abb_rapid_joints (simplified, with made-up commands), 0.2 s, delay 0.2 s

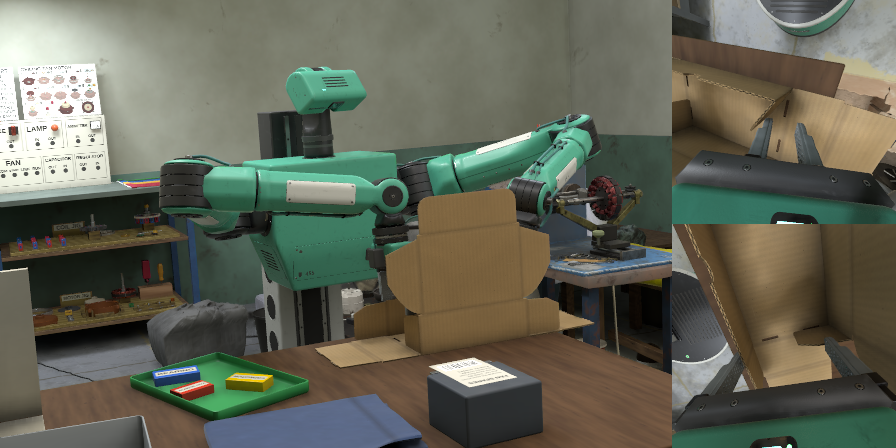R joints 105 28 -101 108 -85 81 -5, 542 -63 74, 11 0 -99, 99 -10 11, 110. L joints 114 47 -118 109 113 -61 50, 549 171 53, 0 -31 -95, 5 95 -31, 32. Torso joints 474. Base. Camera 2002 -819 472, -91 40 -14, 41 91 -6
T_ROB_R: MoveAbsJ [105.5,27.6,-101.1,107.9,-84.7,81.0,-4.9], v10, fine, tool0;
T_ROB_R: g_MoveTo 110.0;
T_ROB_L: MoveAbsJ [113.6,46.5,-117.5,109.4,113.3,-60.7,50.2], v10, fine, tool0;
T_ROB_L: g_MoveTo 31.8;
Set_torso [473.6];
Set_base [0.0,0.0,0.0];

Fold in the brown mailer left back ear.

T_ROB_R: MoveAbsJ [104.4,27.4,-101.3,106.7,-83.4,81.0,-6.2], v30, fine, tool0;
T_ROB_L: MoveAbsJ [107.3,57.2,-114.1,100.5,119.8,-54.5,31.1], v300, fine, tool0;
Set_base [0.0,0.1,0.0];
